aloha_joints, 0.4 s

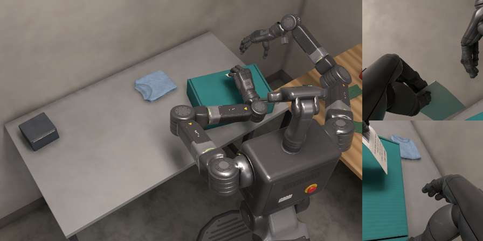R joints 77 39 -51 62 96 -78 -39, 611 -241 192, 0 13 -99, 54 83 11, 90, tips 15 -3 124, 21 101 126, 4 102 125, -13 102 122, -28 100 105. L joints 77 5 -96 107 -24 -101 91, 506 -99 229, 86 -5 -50, -50 3 -87, 0, tips 15 -40 123, 20 -51 126, 4 -51 125, -12 -50 120, -27 -48 109. Torso joints 285. Base. Camera -537 655 1560, 54 -26 -80, -39 -92 3
[1.348, 0.079, -1.675, 1.874, -0.411, -1.757, 1.584, 0.00, 0.015, -0.040, 0.123, 0.020, -0.051, 0.126, 0.004, -0.051, 0.125, -0.012, -0.050, 0.120, -0.027, -0.048, 0.109, 1.349, 0.681, -0.898, 1.089, 1.669, -1.358, -0.677, 0.93, 0.015, -0.003, 0.124, 0.021, 0.101, 0.126, 0.004, 0.102, 0.125, -0.013, 0.102, 0.122, -0.028, 0.100, 0.105, 0.285, 0.000, 0.000, 0.000]

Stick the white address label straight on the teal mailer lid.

[1.325, 0.084, -1.714, 1.830, -0.466, -1.720, 1.619, 0.00, 0.016, -0.055, 0.118, 0.020, -0.037, 0.120, 0.004, -0.046, 0.122, -0.012, -0.050, 0.120, -0.027, -0.048, 0.109, 1.339, 0.691, -0.918, 1.165, 1.617, -1.320, -0.574, 0.53, 0.015, 0.019, 0.124, 0.021, 0.081, 0.126, 0.004, 0.082, 0.125, -0.013, 0.082, 0.122, -0.028, 0.082, 0.109, 0.285, 0.000, 0.000, 0.000]
